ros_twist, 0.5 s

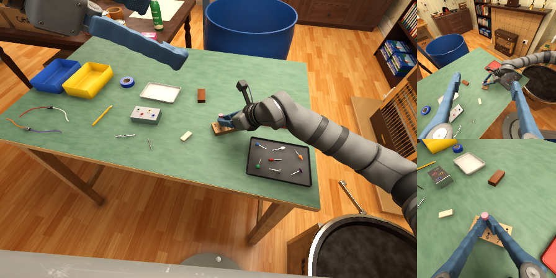R 584 -13 37, 47 53 -71, 75 -66 0, 1. L 418 109 427, 56 -61 -56, -81 -55 -22, 124. Camera 94 5 578, 60 4 -80, 7 -100 0

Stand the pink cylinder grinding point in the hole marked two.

right_twist: {linear: {x: 0.000, y: 0.000, z: 0.000}, angular: {x: 0.00, y: 0.00, z: 0.00}}
right_gripper: {position: 0.016}
left_twist: {linear: {x: 0.000, y: 0.000, z: 0.000}, angular: {x: 0.00, y: 0.00, z: 0.00}}
left_gripper: {position: 0.124}
